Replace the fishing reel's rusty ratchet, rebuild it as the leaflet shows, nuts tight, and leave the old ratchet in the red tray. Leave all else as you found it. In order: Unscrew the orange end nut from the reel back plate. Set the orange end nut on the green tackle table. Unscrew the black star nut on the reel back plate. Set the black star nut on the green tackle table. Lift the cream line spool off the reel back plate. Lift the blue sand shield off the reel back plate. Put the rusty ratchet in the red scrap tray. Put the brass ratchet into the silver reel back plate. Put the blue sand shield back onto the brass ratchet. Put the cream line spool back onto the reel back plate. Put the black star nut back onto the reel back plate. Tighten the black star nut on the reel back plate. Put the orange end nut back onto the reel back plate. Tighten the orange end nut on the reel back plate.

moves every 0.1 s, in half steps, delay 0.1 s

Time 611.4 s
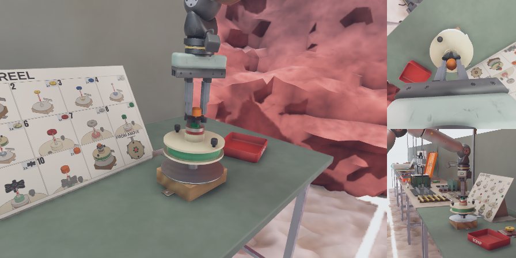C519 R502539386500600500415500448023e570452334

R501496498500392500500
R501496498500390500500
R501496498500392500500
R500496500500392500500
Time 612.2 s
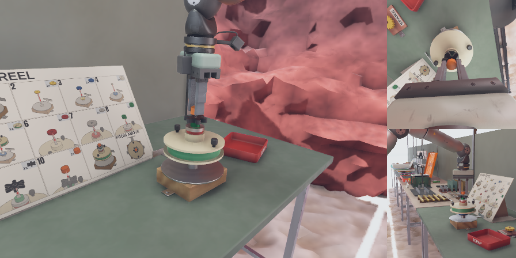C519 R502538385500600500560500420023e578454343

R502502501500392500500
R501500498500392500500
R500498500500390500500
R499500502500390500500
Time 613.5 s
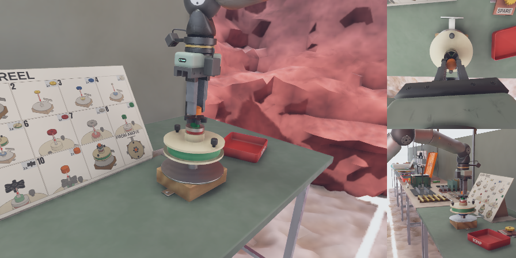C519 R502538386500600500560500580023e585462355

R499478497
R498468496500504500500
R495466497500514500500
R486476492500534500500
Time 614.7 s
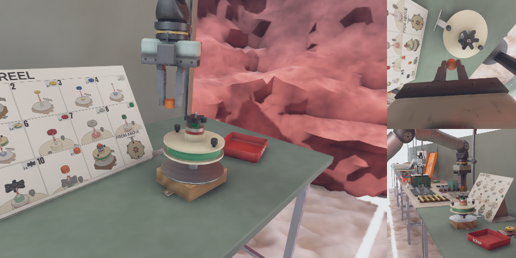C519 R485535375500600500593500463023e567460343

R454588471500606500500
R456598472500606500500
R455600469500604500500
R457600470502602501500
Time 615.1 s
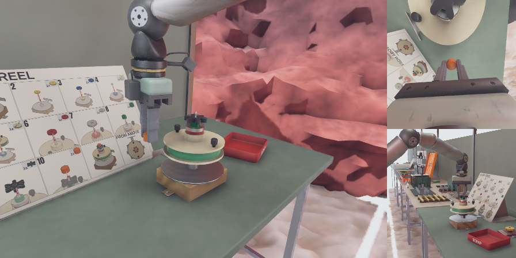C519 R475555368500600500538500407023e554468340

R460598474502598501500
R465588477500582500500
R472574484500560500500
R484550491500536500500
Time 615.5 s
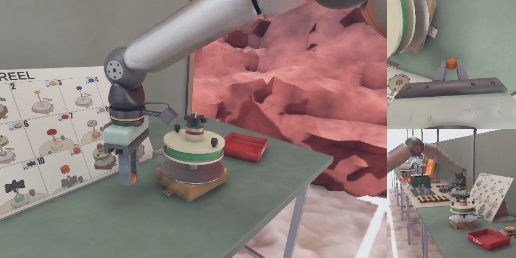C519 R467576363501600500472500404023e542478336

R494532494501518503500
R499520497
R500512500500502500500
hold
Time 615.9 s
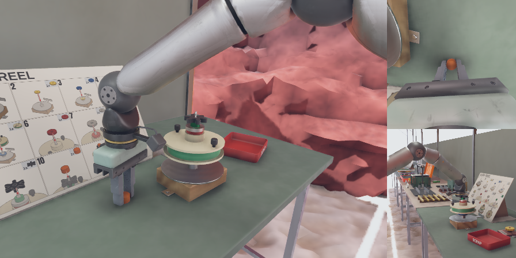C519 R465583362500600500460500409023e540480335

hold
R500504500500498500516
hold
hold
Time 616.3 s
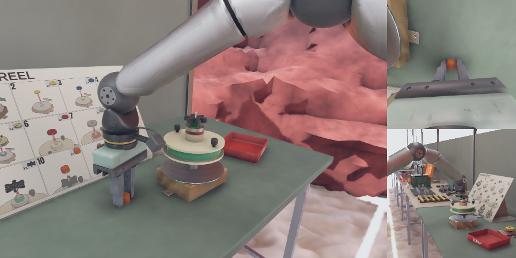C519 R465583362500600500460500409039e540481336

hold
hold
hold
R500488500
R500474500
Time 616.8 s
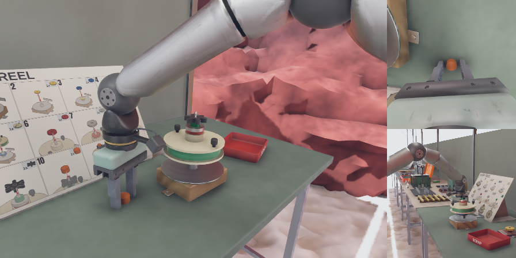C519 R465582362500600500460500408039e540480335

R502450501500504500500
R503428502500510500500
R512408507500528500500
R521398515500550500526
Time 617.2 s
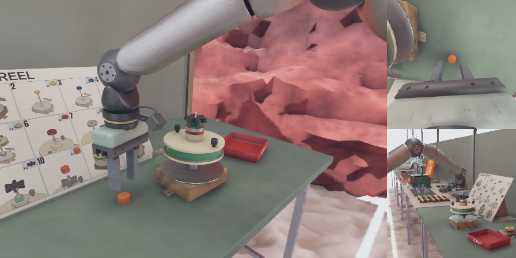C519 R467567362500600500450500413039e544472333

R534394522500576500500
R540396526500594500500
R543402530500604500500e536452482
R546412532498608499500
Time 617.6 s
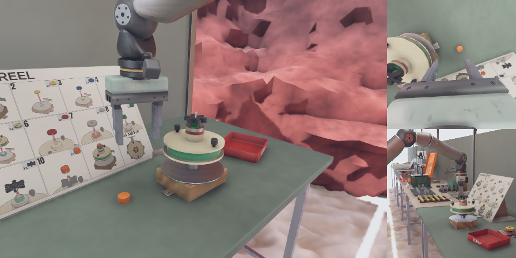C519 R475544368500600500407500464065e553460328

R546434532498608499500
R546456529500608500500
R545478531500610500500
R546492532500610500500
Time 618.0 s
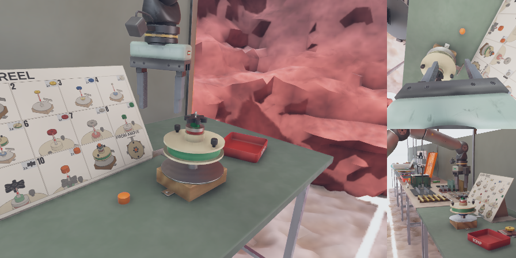C519 R486533375500600500411500546065e558454324

R545500531500608500500
R547502530500608500500
R546500529500606500500
R542502527500600500500
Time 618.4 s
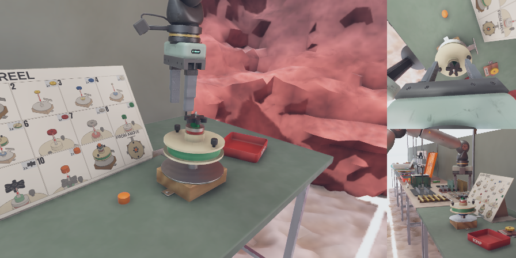C519 R496533382499600500474500597065e560451321

R535514523498582499500
R525526517499560497500
R513534510501534498500
R505536503502514501500
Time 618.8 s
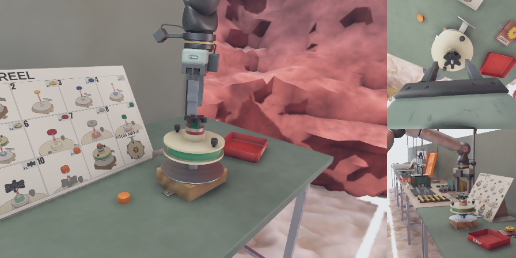C519 R502538385500600500522500598065e559452321

R502528501
R500516500
R500508500
hold
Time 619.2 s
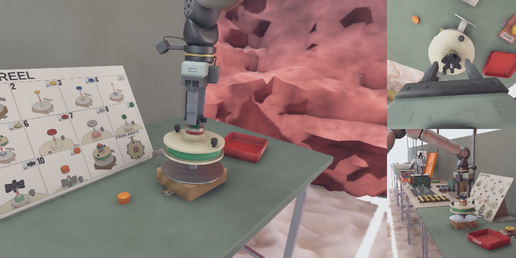C519 R502542385500600500523500597065e558453321

hold
hold
R500500500500500500460
R500500500500500500460
R500500500500500500460
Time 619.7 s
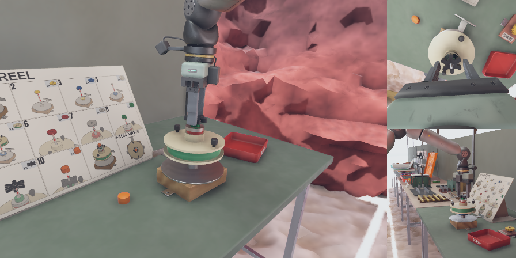C519 R502542386500600500523500597050e558453321

R500500500500500500490
R500500500500474500490
R500500500500430500490
R500500500500402500500
